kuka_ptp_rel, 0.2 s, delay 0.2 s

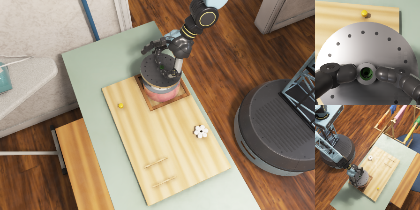R joints 63 46 31 114 -23 -6 72, 696 -379 163, 61 -5 -79, -9 -100 -2, 25, tips 0 -27 158, 30 95 176, 0 22 160, -30 96 176. Torso joints 559. Camera 990 136 1076, -20 -38 -90, -85 52 -3

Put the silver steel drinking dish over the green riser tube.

PTP_REL {A1 -1.17, A2 -0.33, A3 -0.61, A4 -1.39, A5 0.67, A6 3.47, A7 0.44}
GRIP(10.9)
